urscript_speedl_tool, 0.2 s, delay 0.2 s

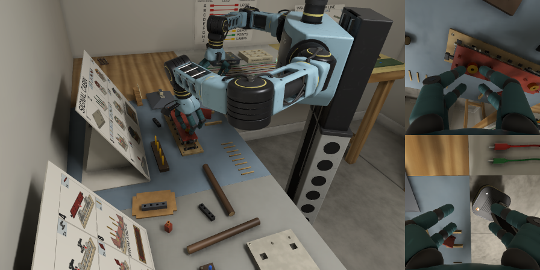R 69 488 1137, 0 100 0, 94 0 34, 57, tips 19 -37 119, 19 36 119, -19 36 119, -19 -36 119. L -15 517 784, 18 97 15, -65 0 76, 22, tips 19 19 131, 19 -19 131, -19 -19 131, -19 19 131. Base. Camera 588, 3 58 82, 100 -4 0

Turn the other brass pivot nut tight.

speedl(in_tool([0.000, 0.000, 0.000, 0.00, 0.00, 0.00]), a=5) # right
rq_move(126) # right
set_thumb([0.000, 0.000, 0.000]) # right
set_index([0.000, 0.000, 0.000]) # right
set_middle([0.000, 0.000, 0.000]) # right
set_ring([0.000, 0.000, 0.000]) # right
speedl(in_tool([0.007, 0.034, -0.001, -0.48, 0.02, -2.01]), a=5) # left
rq_move(206) # left
set_thumb([0.000, 0.000, 0.000]) # left
set_index([0.000, 0.000, 0.000]) # left
set_middle([0.000, 0.000, 0.000]) # left
set_ring([0.000, 0.000, 0.000]) # left
set_base([0.000, 0.000, 0.00])
